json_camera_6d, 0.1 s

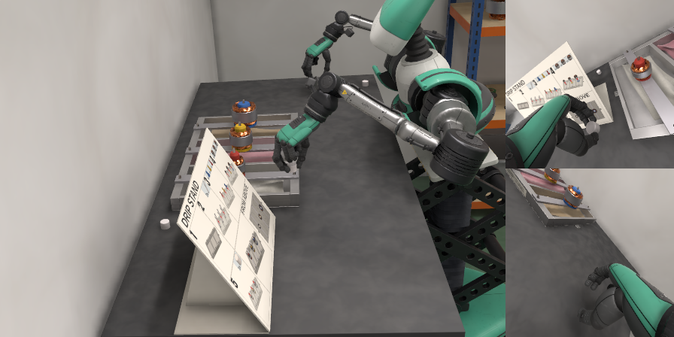R 245 -354 2277, 6 88 48, -95 20 -25, 42, tips 15 18 124, 23 76 126, 6 76 125, -10 40 66, -21 39 60. L 97 -9 1491, 7 88 47, 96 -19 20, 15, tips 15 -32 123, 24 -62 125, 7 -62 125, -10 -43 56, -22 -42 51. Base. Camera 845, -7 -88 -46
{"right": {"position": [0.245, -0.354, 2.277], "rotation": [0.313, 0.439, -0.842, -0.948, 0.198, -0.249], "gripper": 0.042, "thumb": [0.015, 0.018, 0.124], "index": [0.023, 0.076, 0.126], "middle": [0.006, 0.076, 0.125], "ring": [-0.010, 0.040, 0.066], "little": [-0.021, 0.039, 0.060]}, "left": {"position": [0.097, -0.009, 1.491], "rotation": [-0.266, -0.435, 0.860, 0.961, -0.186, 0.203], "gripper": 0.015, "thumb": [0.015, -0.032, 0.123], "index": [0.024, -0.062, 0.125], "middle": [0.007, -0.062, 0.125], "ring": [-0.010, -0.043, 0.056], "little": [-0.022, -0.042, 0.051]}, "base": [0.000, 0.000, 0.000]}

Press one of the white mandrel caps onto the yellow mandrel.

{"right": {"position": [0.245, -0.354, 2.277], "rotation": [0.313, 0.438, -0.843, -0.948, 0.198, -0.249], "gripper": 0.042, "thumb": [0.015, 0.019, 0.124], "index": [0.023, 0.076, 0.126], "middle": [0.006, 0.076, 0.125], "ring": [-0.010, 0.040, 0.066], "little": [-0.021, 0.039, 0.060]}, "left": {"position": [0.092, -0.038, 1.531], "rotation": [-0.252, -0.440, 0.862, 0.964, -0.190, 0.185], "gripper": 0.001, "thumb": [0.017, -0.056, 0.113], "index": [0.021, -0.049, 0.120], "middle": [0.006, -0.050, 0.120], "ring": [-0.011, -0.043, 0.056], "little": [-0.022, -0.042, 0.051]}, "base": [0.000, 0.000, 0.000]}
